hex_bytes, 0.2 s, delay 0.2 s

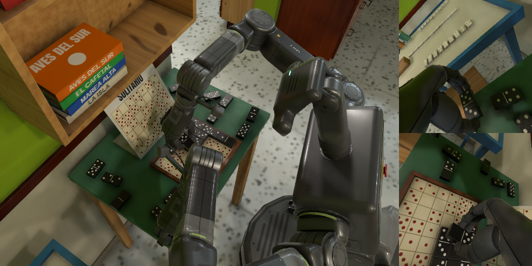R -41 820 532, 19 97 17, -73 25 -64, 23, tips 15 27 124, 24 65 125, 6 65 125, -10 43 56, -22 42 51. L -64 820 272, 0 100 0, 58 0 81, 51, tips 15 -11 124, 24 -78 125, 7 -77 125, -10 -43 56, -22 -41 51. Base. Camera 877, 0 83 56, 100 0 0

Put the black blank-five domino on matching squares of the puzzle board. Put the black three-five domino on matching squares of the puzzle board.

8128407F082F7D1771E8D8008008008008008008008008008008008008008008008008008008008008009E6800800800800800800800800800800800800800800800800800800
